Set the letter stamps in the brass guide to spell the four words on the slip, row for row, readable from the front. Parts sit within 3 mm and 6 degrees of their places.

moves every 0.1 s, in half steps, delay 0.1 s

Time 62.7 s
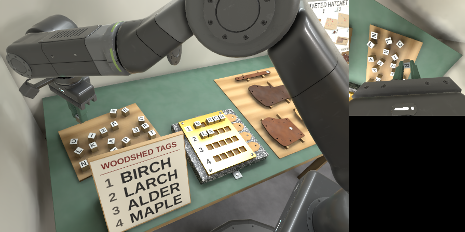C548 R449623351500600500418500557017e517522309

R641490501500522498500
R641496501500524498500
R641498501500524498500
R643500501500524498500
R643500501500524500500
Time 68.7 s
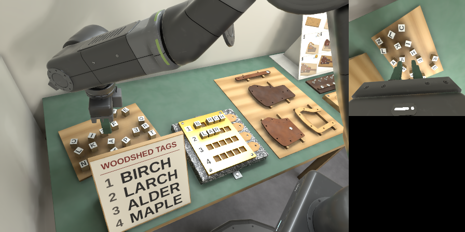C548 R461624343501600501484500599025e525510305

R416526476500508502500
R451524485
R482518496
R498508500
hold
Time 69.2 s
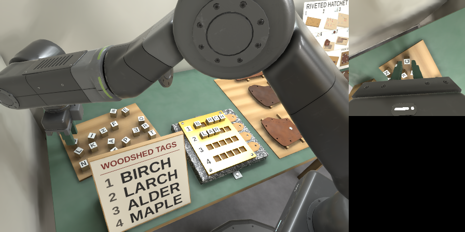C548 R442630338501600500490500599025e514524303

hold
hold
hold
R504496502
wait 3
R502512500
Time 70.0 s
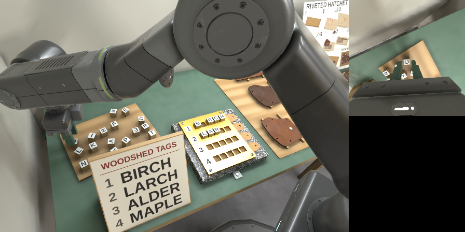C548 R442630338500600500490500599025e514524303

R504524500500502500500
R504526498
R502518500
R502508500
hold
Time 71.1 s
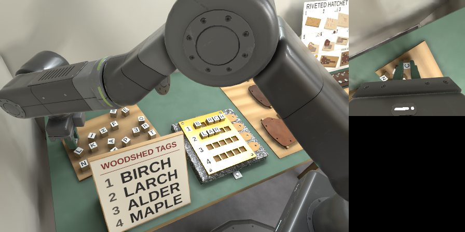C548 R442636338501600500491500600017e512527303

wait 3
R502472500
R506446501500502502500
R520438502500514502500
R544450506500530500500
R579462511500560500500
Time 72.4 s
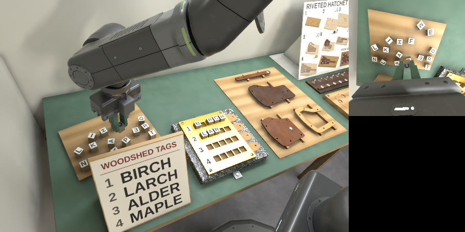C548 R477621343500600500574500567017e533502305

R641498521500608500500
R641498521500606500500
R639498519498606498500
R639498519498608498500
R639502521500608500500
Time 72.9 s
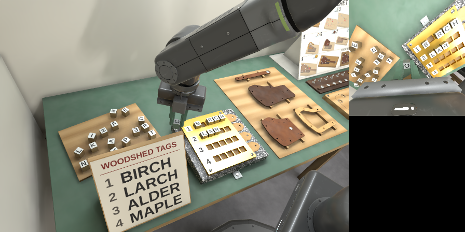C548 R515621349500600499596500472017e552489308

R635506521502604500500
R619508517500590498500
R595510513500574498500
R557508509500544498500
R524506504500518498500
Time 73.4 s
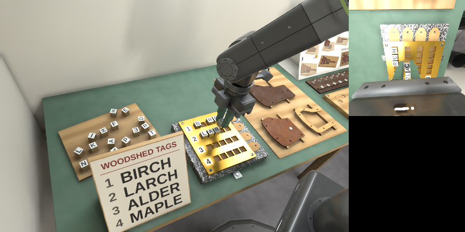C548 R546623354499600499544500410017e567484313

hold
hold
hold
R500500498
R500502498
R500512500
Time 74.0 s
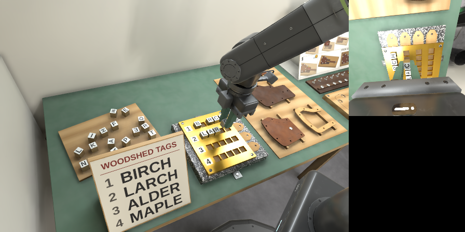C548 R547624354500600499540499408017e567484314

R502522500
R502524500
R500520498
R500516498
R502512498
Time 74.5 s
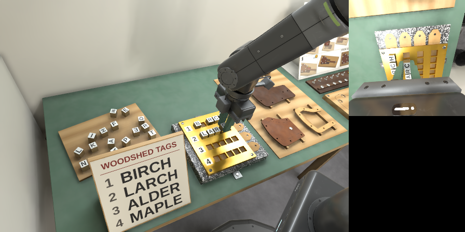C548 R547629354500600499540499408017e563487317

hold
hold
R502498498
R502488498
R502486498
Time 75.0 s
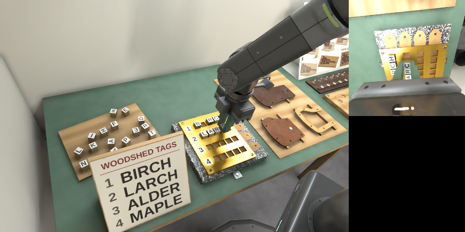C548 R547629354500600499540499408017e563487317

hold
hold
R500498500
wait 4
R500500498
R498500496
hold
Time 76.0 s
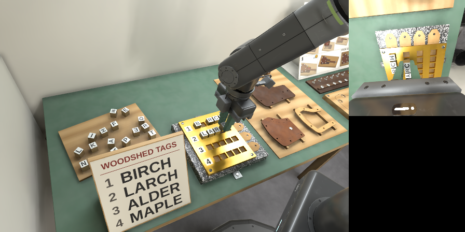C548 R547628354500600499540499408017e564486316

hold
R502498500
hold
R502500500
R500504498
R500506498
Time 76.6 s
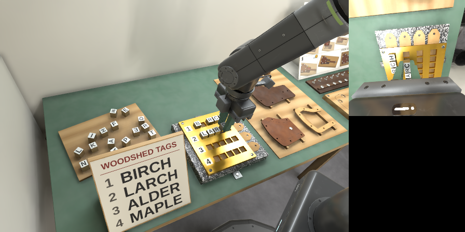C548 R547628354500600499540499408017e564486316

R500508498
R502510498
R502512498
R502508498
hold
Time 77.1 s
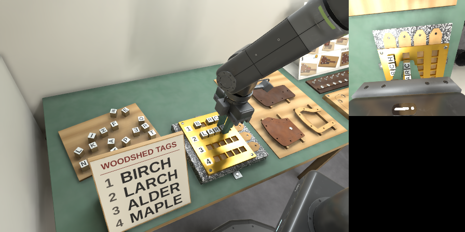C548 R547631354500600499540499408017e562488318

hold
R500500500500500500510
R500500500500500500509
hold
hold
R502498498
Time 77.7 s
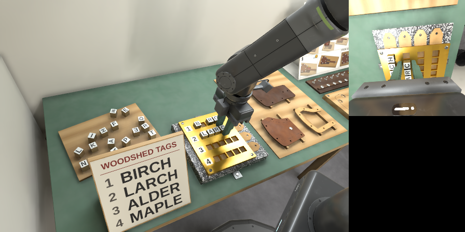C548 R547631354500600499540499408026e562488319

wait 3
R500480498
R500464498500498500500
R494466499500486500500
R484476501500470500500
R468484501500442500500
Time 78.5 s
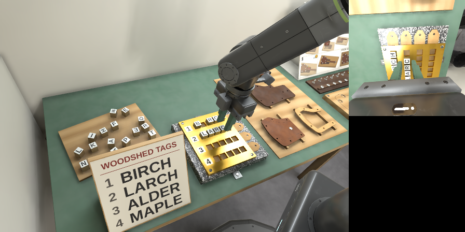C548 R546625354500600499547499412026e565485315

R456490502500418500500
R446494501500404502500
R444498499500398502500
R444500497500394500500
R444498497500394500500
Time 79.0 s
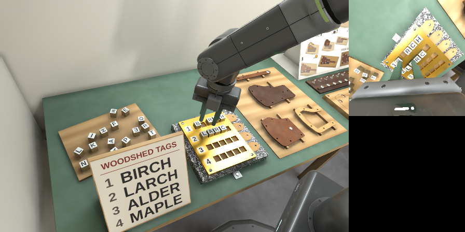C548 R533623354500600500597500475026e561486313

R444498495500396500500
R444500493500396500500
R447500491500396502500
R447498489500396502500
R445498487500394500500
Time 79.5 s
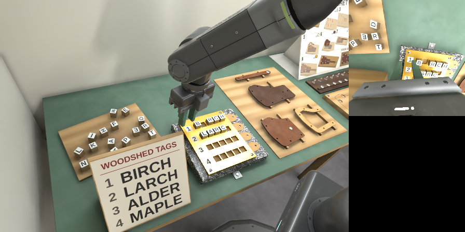C548 R517623353500600500574500568026e554489312

R445498487500394500500
R447500485500396500500
R447498483500396502500
R448498481500396502500
R448498481500396500500
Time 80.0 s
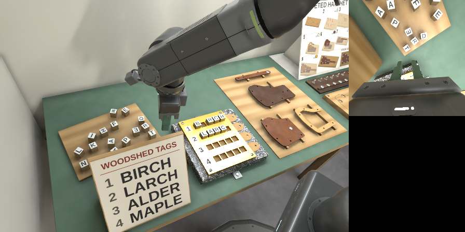C548 R502623349500600500483500599026e547493309

R448498479500394500500
R450500477500394500500
R450500475500396502500
R450498473500396502500
R452498473500396500500
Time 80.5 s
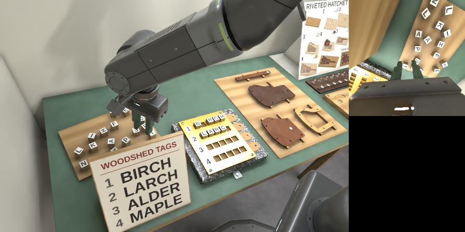C548 R487623343500600500408500540026e540497306

R452500471500396500500
R453506469500396502500
R455514470500398502500
R460520472500410502500
R470526477500426500500
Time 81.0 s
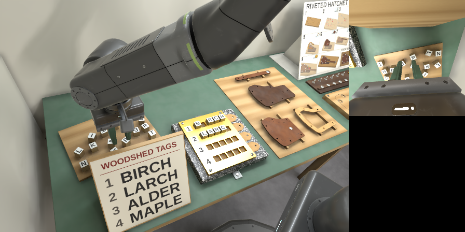C548 R474625335500600500415500447026e532501301

R483524486500456500500
R496518496500482500500
R502508500
hold
R502498500
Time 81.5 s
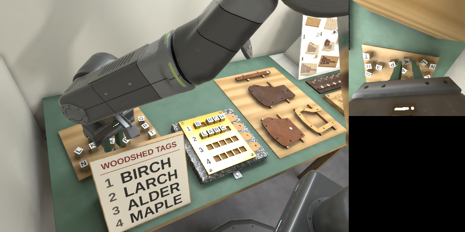C548 R470630332500600500434500425026e528506300

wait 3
R504498500
hold
R504498502
hold
R502498500
hold
R502506500
R502518500
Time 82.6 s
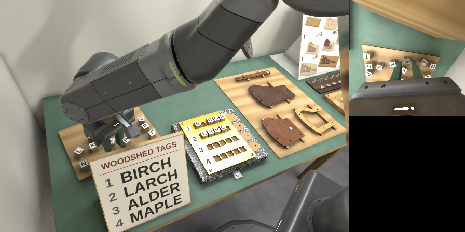C548 R470630332500600500433500425026e528506300

R502524500
R502522500
R504514500
hold
hold
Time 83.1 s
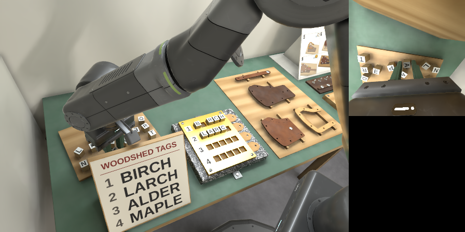C548 R470636332500600500433500425026e525509301

R502498500500500502474
hold
hold
hold
hold
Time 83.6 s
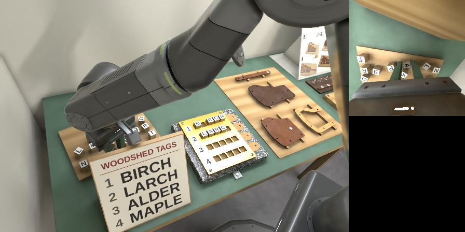C548 R470636332499600500433500425026e525509301

hold
hold
hold
R502472498
R504446500500502500500
R515440509500512500500
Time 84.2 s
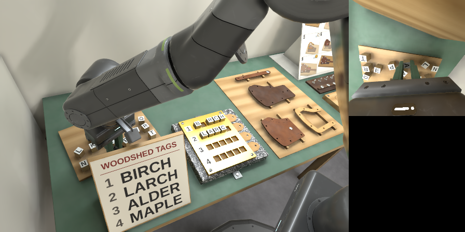C548 R470632332499600500433500425017e526507301

R532450523500530500500
R564462542500560500500
R593472553500586500500
R614482551500600500500
R623490542500604500500
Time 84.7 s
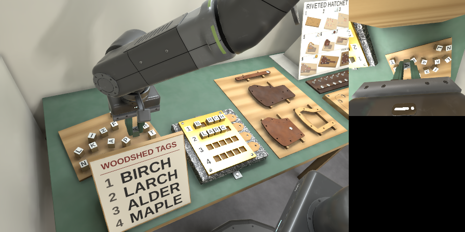C548 R486621342499600500405499469017e538497304

R628496524500606500500
R630500506500606498500
R628502486500606498500
R623504471500604500500
R608508464500592500500
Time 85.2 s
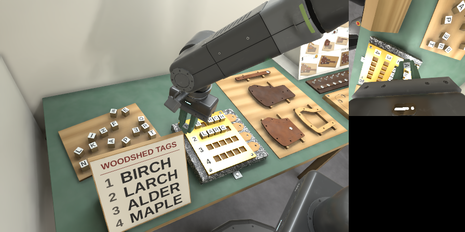C548 R521621344499600501423499564017e555487306

R584510466498574498500
R548510476498544498500
R521508490500518500500
hold
hold
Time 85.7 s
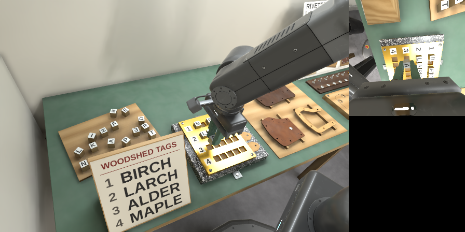C548 R536624338500600500460500592017e563483304

hold
hold
hold
R498500498
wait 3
R502512500
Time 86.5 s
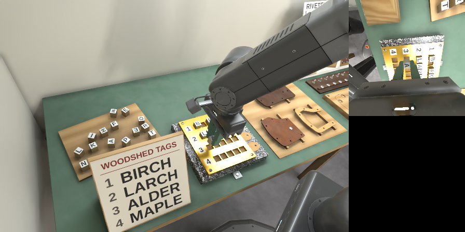C548 R536624338500600500460500592017e562483304

R502524500
R502526498
R502520498
R502514498
R500510500
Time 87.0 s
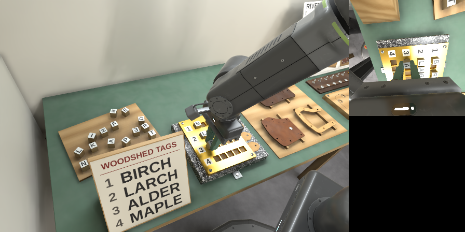C548 R536630338500600500460500592017e558486307

R500506500
hold
hold
R502500500500500500510
R502500500500500500509
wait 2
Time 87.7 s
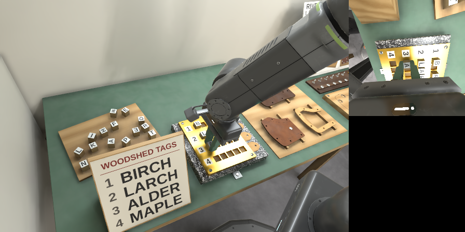C548 R536631338500600500460500592018e556487308

hold
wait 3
R502480498
R498458498
R484434501500496500500
R462420502500492500500
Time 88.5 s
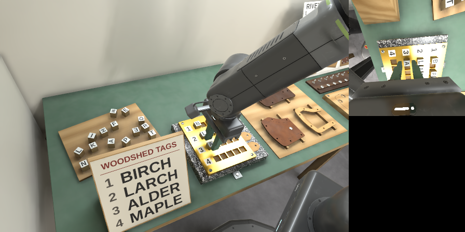C548 R536627338500600500460500592026e560485305

R423430503500482500500
R389450504500474500500
R371472502500470500500
R365486499500468500500
R364496495500468500500
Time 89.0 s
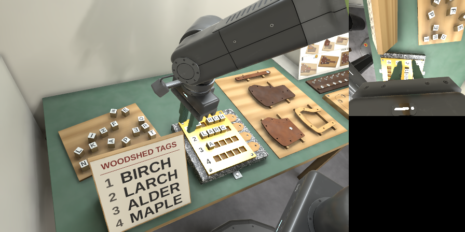C548 R513611339500600501443500582026e560483300

R364500491500468500500
R365500487500468502500
R367502484500468502500
R369518480500468502500
R372540476500468502500
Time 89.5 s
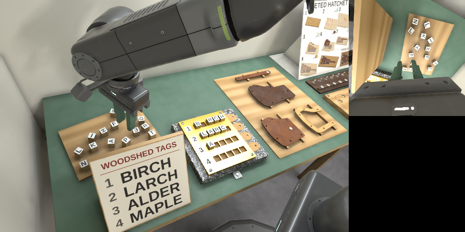C548 R475611336501600501421500561026e539496300

R386564477500472502500
R410576479500478502500
R449568487500486502500
R482550496
R498526500
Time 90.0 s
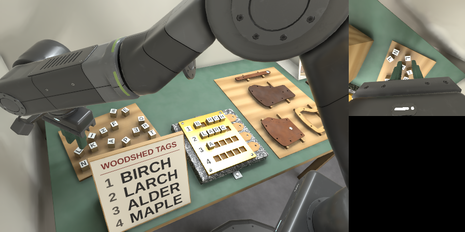C548 R447627331501600500409501541026e518517299

hold
hold
hold
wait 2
R504498502
R506498503
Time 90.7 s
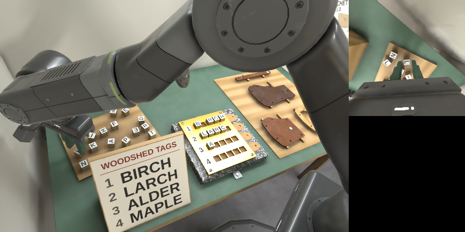C548 R447630331500600500409500541026e517519299

hold
hold
hold
R502510500
R502524500
R502526500
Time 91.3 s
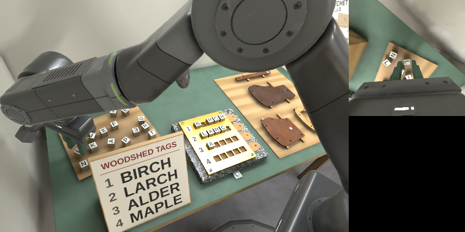C548 R447632331500600500409500541026e516519299

R504518500
hold
R502500500
R502498500500500500474
hold
hold
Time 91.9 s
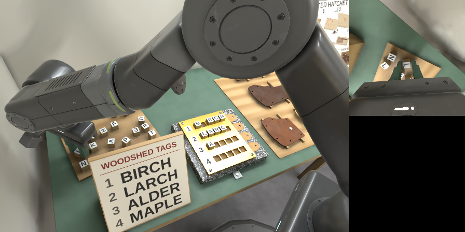C548 R447636331500600500409500541026e515521300

hold
hold
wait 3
R502472500
R504442500
R518414504500502500500
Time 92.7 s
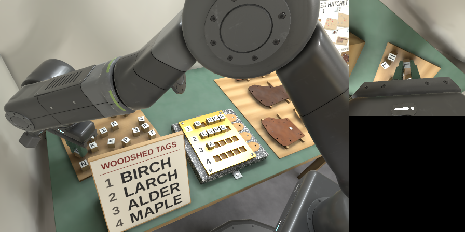C548 R447634331500600500409500541017e516520300

R537404508500508500500
R571410517500516500500
R602430524500522500500
R618454525500526500500
R623472522500528500500
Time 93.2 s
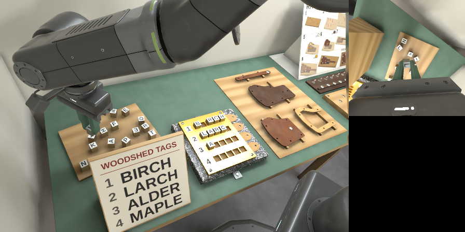C548 R462612334500600501414499551017e531502299

R625488520500528498500
R625496518500528498500
R625498516500528500500
R625498512500528500500
R626498508500528498500
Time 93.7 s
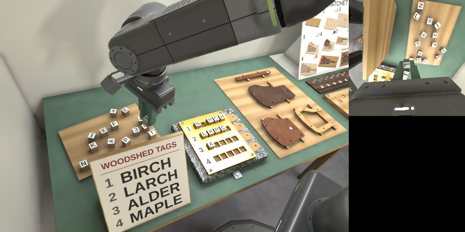C548 R495608340499600501430499572017e552487300

R626502506500526498500
R624514504500526500500
R623530499500528500500
R607548498500524498500
R587558496500518498500
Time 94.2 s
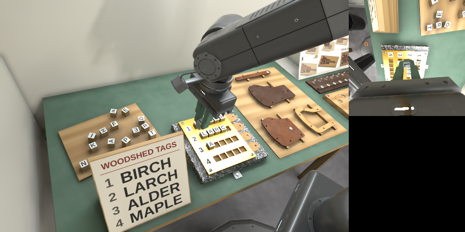C548 R529612341499600500452499587017e569480300

R553554497500512500500
R520540498
R504520500
R502506500
hold
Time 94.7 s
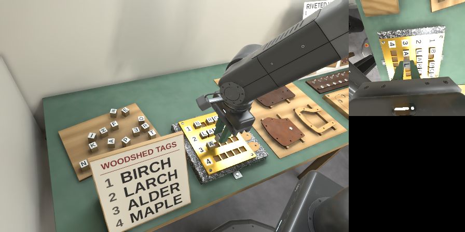C548 R541624341500600500460499592017e565482306

hold
hold
hold
R498498498
hold
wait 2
